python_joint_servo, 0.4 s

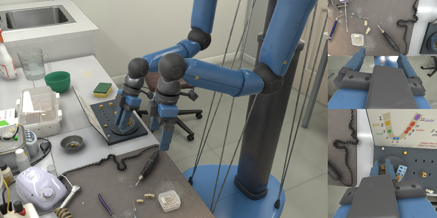R joints -15 0 90 -1 -65 2, 519 -104 59, 41 9 -91, 22 -98 0, 20. L joints -8 4 109 0 -102 -3, 482 157 164, 17 -3 -98, -19 -98 0, 94. Torso joints 753. Base. Camera 795 811 716, -38 -76 -53, -89 45 -1
right.servo_j([-0.255, 0.009, 1.571, -0.016, -1.142, 0.040])
right.gripper.move(0.020)
left.servo_j([-0.140, 0.063, 1.898, 0.008, -1.785, -0.049])
left.gripper.move(0.094)
torso.move(0.753)
base.move(0.000, 0.000, 0.000)

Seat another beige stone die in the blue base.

right.servo_j([-0.241, 0.004, 1.617, 0.001, -1.183, 0.001])
left.servo_j([-0.140, 0.062, 1.897, 0.008, -1.783, -0.049])
